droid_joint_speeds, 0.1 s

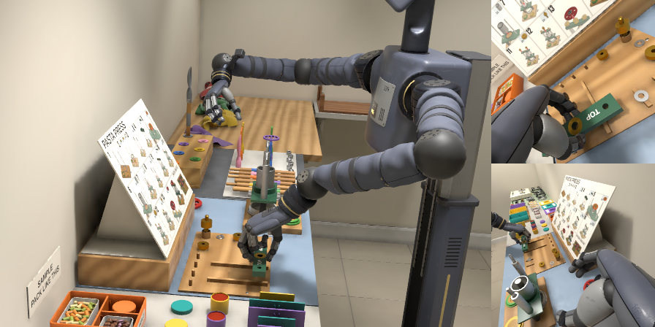R joints 63 65 -59 90 127 -70 -9, 502 -243 1057, -42 53 -73, 78 62 0, 62, tips 14 8 124, 24 85 125, 6 85 125, -10 40 66, -22 39 60. L joints 81 71 -113 120 33 -42 67, 473 283 860, 0 0 -100, -98 19 -1, 25, tips 15 -27 124, 24 -67 125, 6 -67 125, -10 -40 60, -21 -39 55. Torso joints 720. Base. Camera 717 1595 1521, -14 -94 -31, -99 13 6

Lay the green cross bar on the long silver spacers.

[0.00, -0.01, 0.00, -0.01, 0.00, 0.00, 0.00, 0.35, 0.000, 0.000, 0.000, 0.000, 0.000, 0.000, 0.000, 0.000, 0.000, 0.000, 0.000, 0.000, 0.000, 0.000, 0.000, 0.26, -0.23, 0.24, 0.26, 0.39, -0.55, 0.01, 0.89, 0.000, 0.000, 0.000, 0.000, 0.000, 0.000, 0.000, 0.000, 0.000, 0.000, 0.000, 0.000, 0.000, 0.000, 0.000, 0.000, 0.000, 0.000, 0.00]
